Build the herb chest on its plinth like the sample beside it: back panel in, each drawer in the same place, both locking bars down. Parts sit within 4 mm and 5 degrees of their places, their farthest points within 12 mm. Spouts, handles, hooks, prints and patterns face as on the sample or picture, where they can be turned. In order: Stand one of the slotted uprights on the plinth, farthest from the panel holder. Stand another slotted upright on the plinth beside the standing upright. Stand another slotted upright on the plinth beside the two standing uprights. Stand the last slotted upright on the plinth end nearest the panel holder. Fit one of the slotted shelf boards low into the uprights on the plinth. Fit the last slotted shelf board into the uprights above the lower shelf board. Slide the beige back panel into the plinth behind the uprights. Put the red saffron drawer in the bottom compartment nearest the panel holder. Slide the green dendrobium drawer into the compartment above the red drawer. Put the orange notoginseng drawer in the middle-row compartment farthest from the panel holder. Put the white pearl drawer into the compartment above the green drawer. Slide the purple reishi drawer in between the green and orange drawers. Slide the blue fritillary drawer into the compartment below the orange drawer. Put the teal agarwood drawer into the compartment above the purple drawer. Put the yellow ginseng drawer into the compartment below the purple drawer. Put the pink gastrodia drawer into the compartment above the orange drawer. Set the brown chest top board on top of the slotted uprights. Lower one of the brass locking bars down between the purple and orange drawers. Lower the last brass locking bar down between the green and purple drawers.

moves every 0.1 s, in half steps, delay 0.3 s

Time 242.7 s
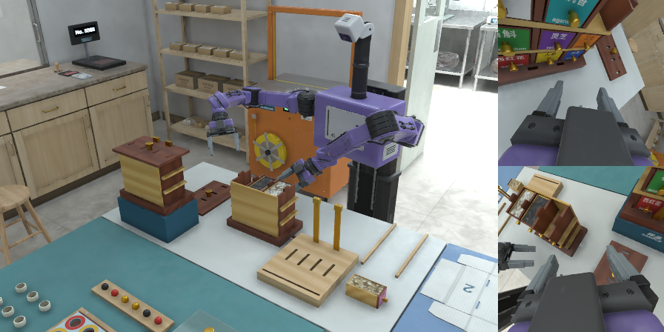C527 R474693671513573433401511493094e502670782 L531726660420559506474456586066e610641601

R478512489471466504500 L508454507519538524500
R482508491475472504500 L508448503519538524500
R486508494481478503500 L505440497518540522500
R494506497489488501500 L504428487516542519500
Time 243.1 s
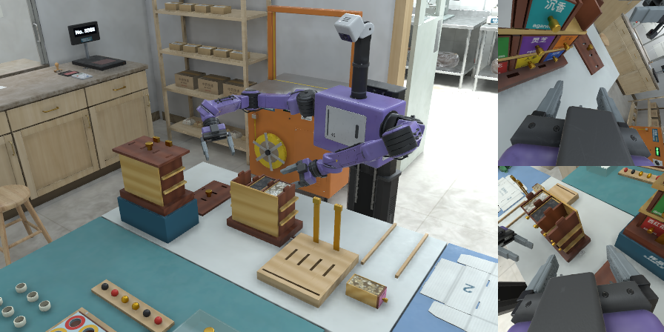C527 R470695669527561425405506470094e501674779 L532720663415544529500445584066e622651590

L501418472516544514500
R500500500 L506412456514544509500
L515408443513546504500
L529412431510546497500
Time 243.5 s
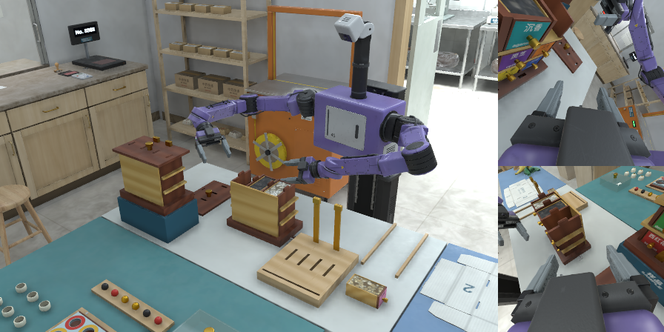C527 R468697667537552423410500456094e499677775 L533710663420530552526438574066e637663584

L544420423509546491500
L560436417505544484500
L574450412501542477500
L585466408497540472500
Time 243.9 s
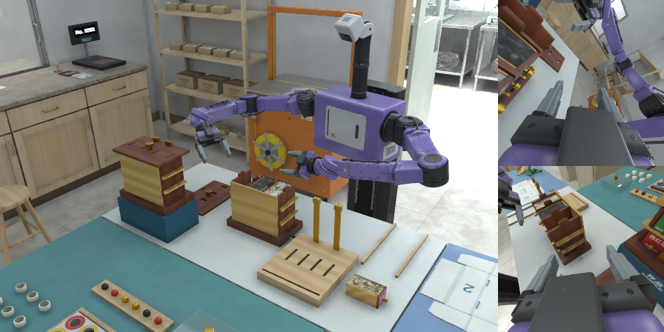C527 R468697667538551423410500456094e499677775 L535695654435523573545434561066e648672583

L594480408492538468500
L600490405488536468500
L603498404485534467500
L603504399482532469500
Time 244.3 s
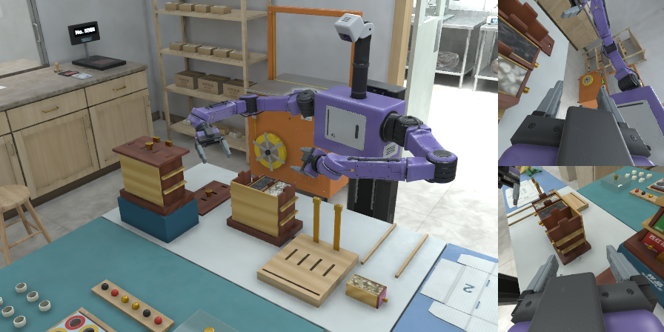C527 R468697667538551423410500456094e499677775 L546686639458528586550428548066e653668583

L602508397478530471500e515480503
L600510394475530473500e511482503
L599512392472528476500
L596516389469528480500
